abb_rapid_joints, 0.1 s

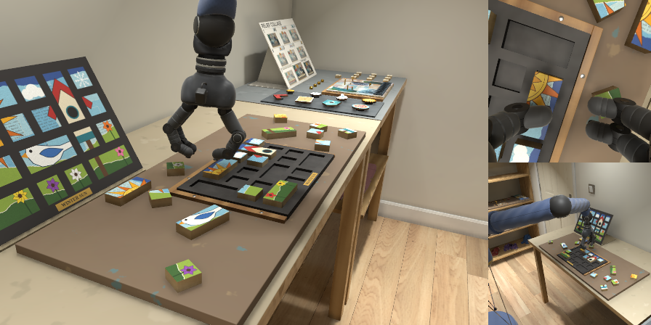R joints -18 107 3 100 -66 14 121, 605 -743 860, 9 5 -99, 96 -26 7, 38, tips 0 -31 159, 15 29 160, -15 30 160. Torso joints 591. Base. Camera 594 104 1190, -8 -92 -38, -100 8 3
MoveAbsJ [-18.3,106.9,3.2,99.6,-65.9,14.3,121.4], vmax, fine, tool0;
g_MoveTo 38.0;
Set_thumb [0.0,-31.0,158.7];
Set_index [15.2,29.3,159.8];
Set_middle [-15.2,29.8,160.4];
Set_torso [590.8];
Set_base [0.0,0.0,0.0];

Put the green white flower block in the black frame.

MoveAbsJ [-21.7,110.3,3.0,98.7,-62.1,16.2,118.8], vmax, fine, tool0;
g_MoveTo 37.7;
Set_thumb [0.0,-30.9,158.7];
Set_index [15.2,29.6,159.9];
Set_middle [-15.2,29.9,160.3];
Set_base [0.1,0.0,0.0];
